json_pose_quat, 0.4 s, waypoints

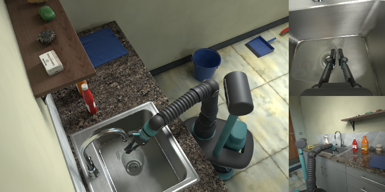R 440 507 877, 52 53 -67, 68 -73 -5, 6. Camera 130 1019 2213, 21 -54 -82, -95 -32 -3
{"arm": {"position": [0.440, 0.507, 0.877], "rotation": [0.170, -0.853, -0.327, -0.370], "gripper": 0.006}}

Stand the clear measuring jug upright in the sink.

{"arm": {"position": [0.440, 0.507, 0.875], "rotation": [0.171, -0.853, -0.326, -0.370], "gripper": 0.046}}
